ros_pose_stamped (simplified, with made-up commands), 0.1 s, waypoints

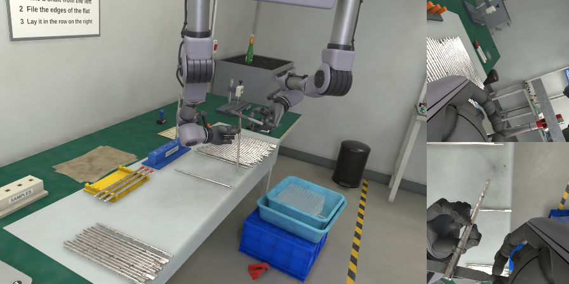R 218 -61 247, -26 96 8, -29 0 -96, 0, tips 14 35 109, 21 53 109, 5 45 62, -12 43 56, -28 40 51. L 269 -56 184, -26 -96 12, -91 28 31, 0, tips 16 -37 108, 21 -53 109, 5 -45 63, -12 -43 56, -28 -40 51. Base. Camera -940 415 646, 89 -27 -38, -24 -96 11
right_pose: {position: {x: 0.2183, y: -0.0608, z: 0.2467}, orientation: {x: -0.677, y: 0.007, z: 0.201, w: 0.708}}
right_gripper: {position: 0.0000}
right_thumb: {thumb_x: 0.0140, thumb_y: 0.0354, thumb_z: 0.1090}
right_index: {index_x: 0.0214, index_y: 0.0532, index_z: 0.1091}
right_middle: {middle_x: 0.0050, middle_y: 0.0455, middle_z: 0.0624}
right_ring: {ring_x: -0.0118, ring_y: 0.0427, ring_z: 0.0559}
right_little: {little_x: -0.0277, little_y: 0.0401, little_z: 0.0511}
left_pose: {position: {x: 0.2694, y: -0.0559, z: 0.1838}, orientation: {x: 0.483, y: -0.457, z: 0.354, w: 0.658}}
left_gripper: {position: 0.0000}
left_thumb: {thumb_x: 0.0164, thumb_y: -0.0372, thumb_z: 0.1080}
left_index: {index_x: 0.0214, index_y: -0.0534, index_z: 0.1094}
left_middle: {middle_x: 0.0050, middle_y: -0.0448, middle_z: 0.0630}
left_ring: {ring_x: -0.0118, ring_y: -0.0428, ring_z: 0.0561}
left_little: {little_x: -0.0277, little_y: -0.0401, little_z: 0.0511}
base: {forward: 0.0000, left: 0.0000, turn_left: 0.000}

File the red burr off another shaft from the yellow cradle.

right_pose: {position: {x: 0.1891, y: -0.0771, z: 0.2473}, orientation: {x: -0.678, y: 0.009, z: 0.200, w: 0.707}}
right_gripper: {position: 0.0002}
right_thumb: {thumb_x: 0.0182, thumb_y: 0.0518, thumb_z: 0.1004}
right_index: {index_x: 0.0204, index_y: 0.0383, index_z: 0.0975}
right_middle: {middle_x: 0.0050, middle_y: 0.0455, middle_z: 0.0623}
right_ring: {ring_x: -0.0116, ring_y: 0.0428, ring_z: 0.0567}
right_little: {little_x: -0.0275, little_y: 0.0402, little_z: 0.0519}
left_pose: {position: {x: 0.2660, y: -0.0555, z: 0.1806}, orientation: {x: 0.485, y: -0.456, z: 0.352, w: 0.659}}
left_thumb: {thumb_x: 0.0189, thumb_y: -0.0512, thumb_z: 0.1018}
left_index: {index_x: 0.0204, index_y: -0.0384, index_z: 0.0972}
left_ring: {ring_x: -0.0117, ring_y: -0.0429, ring_z: 0.0561}
left_little: {little_x: -0.0275, little_y: -0.0402, little_z: 0.0511}
base: {forward: -0.0001, left: -0.0003, turn_left: 0.000}
